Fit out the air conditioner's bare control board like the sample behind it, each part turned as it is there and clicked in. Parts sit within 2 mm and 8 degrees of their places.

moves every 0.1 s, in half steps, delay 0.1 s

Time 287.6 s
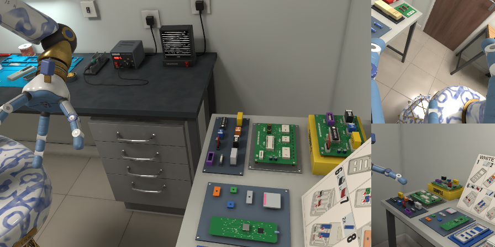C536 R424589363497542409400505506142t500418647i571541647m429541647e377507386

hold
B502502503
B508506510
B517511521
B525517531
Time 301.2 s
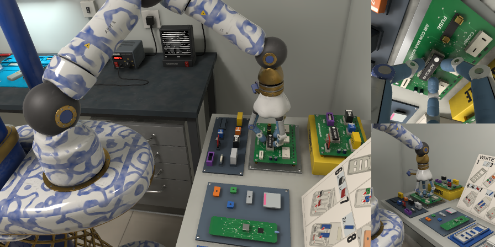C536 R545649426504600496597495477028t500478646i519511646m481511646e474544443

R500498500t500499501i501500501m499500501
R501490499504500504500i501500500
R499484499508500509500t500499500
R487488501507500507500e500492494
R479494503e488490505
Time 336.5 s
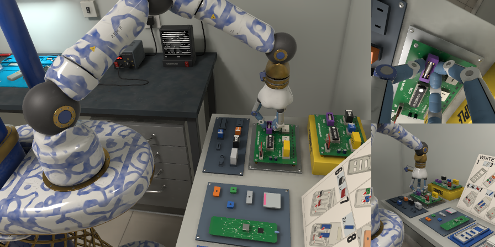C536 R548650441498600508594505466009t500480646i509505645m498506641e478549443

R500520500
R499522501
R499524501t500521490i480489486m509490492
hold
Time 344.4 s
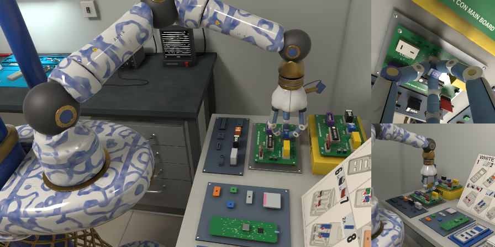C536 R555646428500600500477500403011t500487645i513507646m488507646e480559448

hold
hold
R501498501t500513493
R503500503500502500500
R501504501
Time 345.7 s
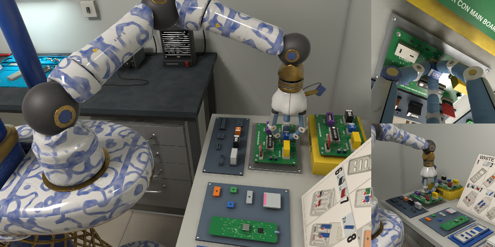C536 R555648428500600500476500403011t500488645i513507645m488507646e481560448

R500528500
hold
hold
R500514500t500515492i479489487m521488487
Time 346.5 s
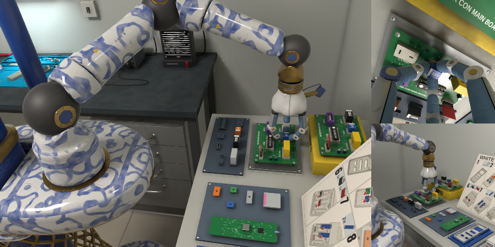C536 R555648428500600500476500403013t500486645i514507646m487507646e481560447

R494468500t500498499i501501499m499501499
R467460502t500494500i504503500m495503500e467470517
R433464506t500493501i505504501m494504501
R409476509
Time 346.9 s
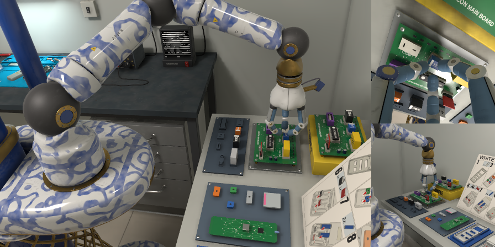C536 R552643429500600501476501403019t500483645i516508645m485508645e477556449

R399492510499500501500t500497502i501502501m499501501
R399504510t500503499i494497498m506497498e425464530
R407514511t500501500i499500500m501499500e432476526
R433520506t500505499i495497498m506497498
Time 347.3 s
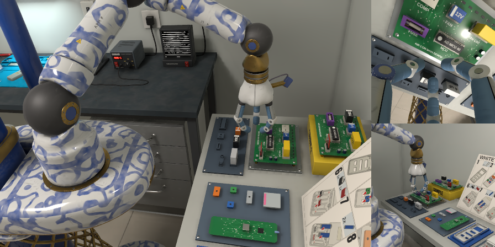C536 R532641431501600501476501403027t500478646i518511646m482510646e461546455

R460522504t500510496i488493494m513493494
R482514500t500500501i499500500m501500500
Rt500496502i506503503m494503503
Rt500494503m491505504
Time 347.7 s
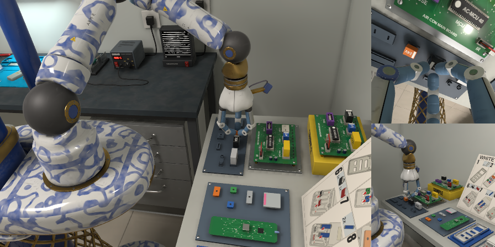C536 R522645432500600500476500403009t500485644i510506642m491506643e454544457

hold
R500502500
R500510497500498500500
R499516496500496500500
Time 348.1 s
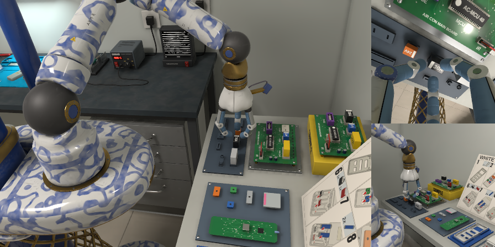C536 R521645432500600500476500403025t500479647i518510647m482510647e454544457

R500518497
R500518497
R500514500
R499508501
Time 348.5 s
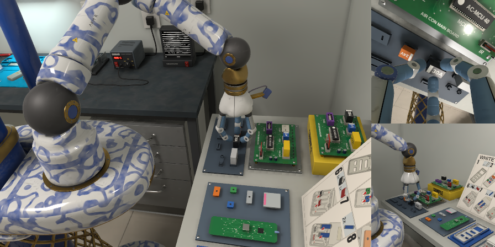C536 R521649431500600500478500402026t500479647i518510647m482510647e456545457

hold
hold
Rt500503500i498499500m503498500
Rt500506500i496498500m505497500
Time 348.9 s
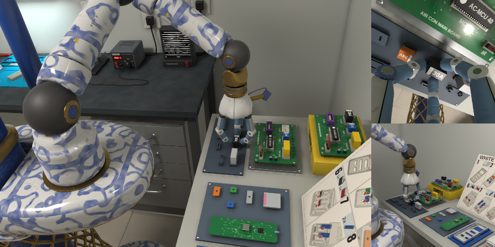C536 R521650431500600500478500402026t500479647i518510647m482510647e456546458

Ri496498500
Rt500506500i495498500m505497500
Rt500502499i499499499m502499499
Rt500507496i491495495m509495495
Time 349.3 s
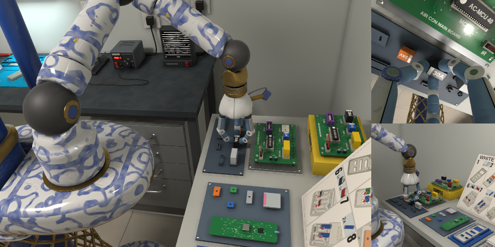C536 R521650431500600500478500402017t500485647i515509647m486508648e456546458

Rt500513493i483490490m517490489
Rt500517490i478487486m522487485
Rt500516491i479488487m521488486
Rt500515492i480489487
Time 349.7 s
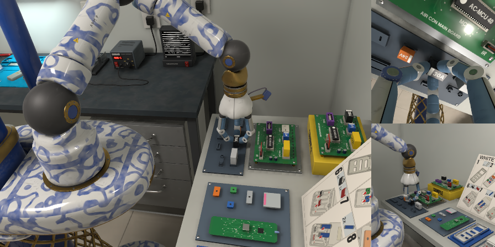C536 R521650431500600500478500402013t500487646i514508646m487507646e456546458

hold
hold
R503482500t500520488i474486481m526486481
R513464502t500521487i473485480m528485479
R542464511e514506498
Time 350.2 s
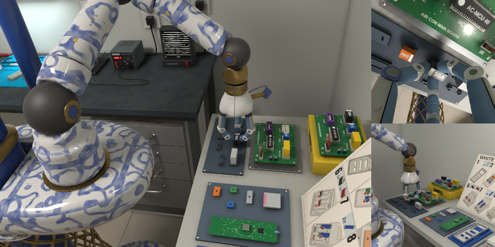C536 R522647432500600500478500402012t500487645i513507645m487507646e456545457

R577474520i473485480e540528496
R599484527500502500500e560542489
R605490527e572548481
R603498525501502499500
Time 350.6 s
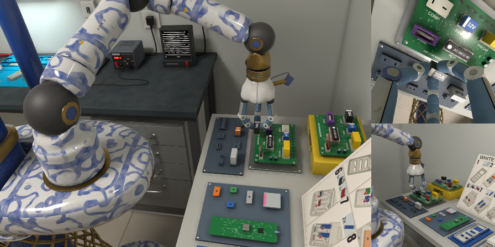C536 R539642436500600500477499403012t500488645i513507645m488507646e463550456

R595504525501502499500
R570510518501502499500
R543514512
R521510505
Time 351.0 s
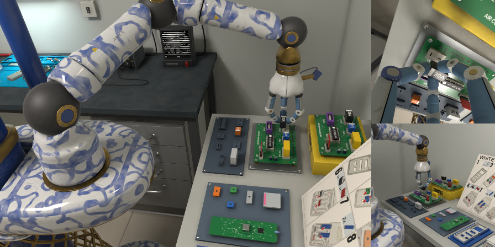C536 R557643441499600499476499403012t500488645i513507645m488507646e478560450

hold
hold
hold
R499500501
R499502501500502500500
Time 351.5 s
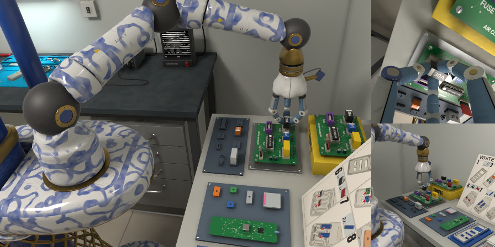C536 R558644441500600500476500403012t500488645i513507645m488507646e480562449

R499504501
R500508500
R500510500
R500510500
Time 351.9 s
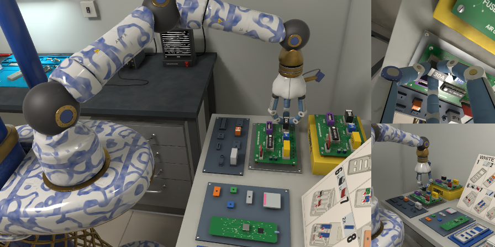C536 R558645441500600500475500403012t500488645i513507645m488507646e480563449

R500514500
R500516500t500520488i472486479m529486479
R499520499
R499524499
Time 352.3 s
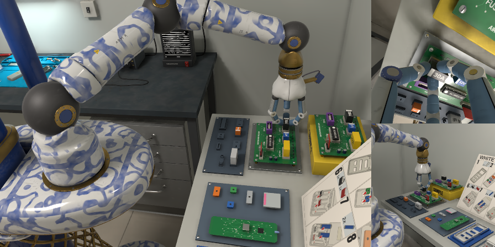C536 R558646441500600500475500403011t500488645i513507645m488507645e480563449

R499526499t500521488i473485481m527484480
R500528497
R501526499
hold
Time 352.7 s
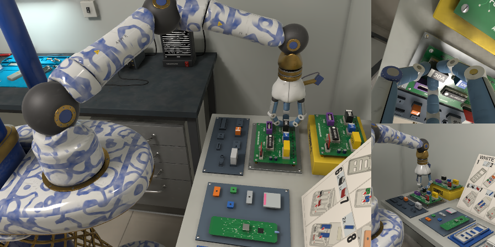C536 R558647441500600500475500403011t500488645i513507644m488507645e480564449

hold
R499514499t500511494i485492492m515492491
R499506499t500501500i499500500m501500500
R500504500t500499500i500501500m499500500
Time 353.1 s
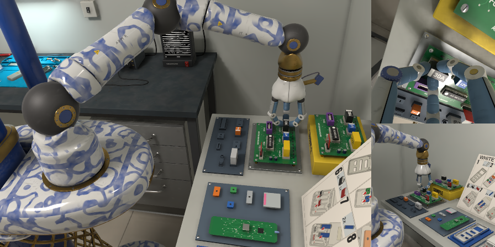C536 R558647441500600500475500403012t500487645i514507645m488507645e480564449

R500500500i499500500e500506503
R500482497i500500499m500500499e497498503
R499458499t500499500m500501500
R493424498499500496500t500491500i506504500m494504500
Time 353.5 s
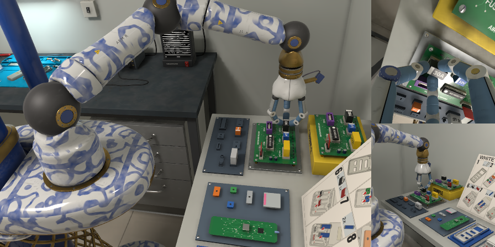C536 R558644441500600500475500403016t500485646i515508645m485507645e480564450

R483402496498500489500t500484501i513508501m488507501
R462398494493500474500t500481501i517510502m484509501e407424535
R438406488488498460500t500481501i517511501m483510501e360420551
R416426487485498444500t500482500i517510500m483510500e317428551
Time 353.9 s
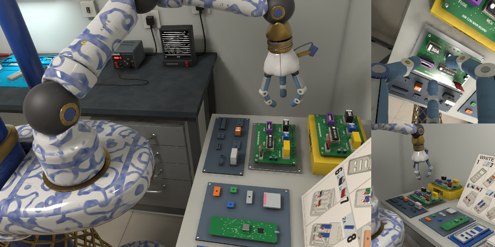C536 R553624440514599497475500403048t500468647i529516646m473515646e468550453

R407450484482500438500t500482500i517510500m483510500e302450540
R422472484486500448500t500487500i511506500e339476524
R445488487489500464500e389494511
R474498491492500483500m497502500
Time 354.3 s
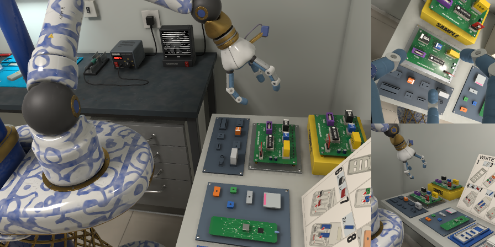C536 R536615437552585489476501403089t500447647i546526646m455526647e431538460

hold
hold
R500500500
hold
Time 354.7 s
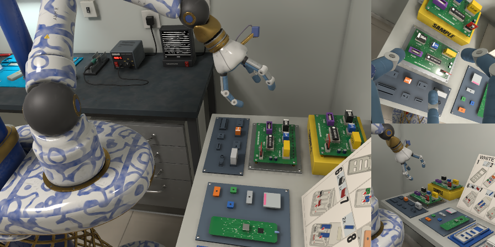C536 R534614436556582487477500403091t500446647i547527646m453527647e424538461

R500500500499500499500
hold
hold
hold
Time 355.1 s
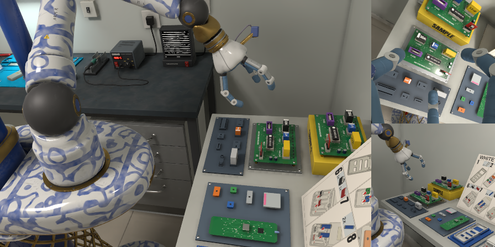C536 R534614436556582486477500403092t500446647i547527646m453527647e423539461

hold
hold
hold
hold
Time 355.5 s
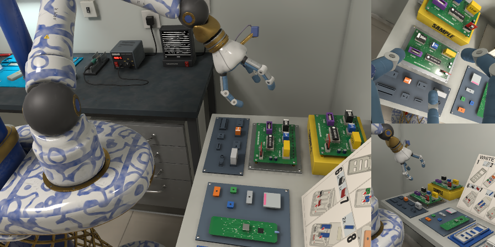C536 R534614436556582486477500403092t500446647i547527646m453527647e423539461

hold
hold
hold
hold
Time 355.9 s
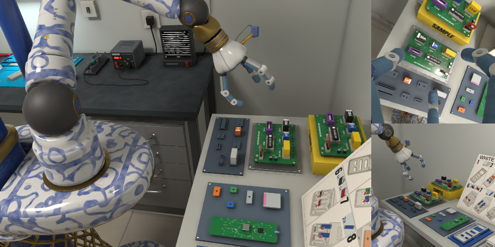C536 R534614436556582486477500403092t500446647i547527646m453527647e423539461

done
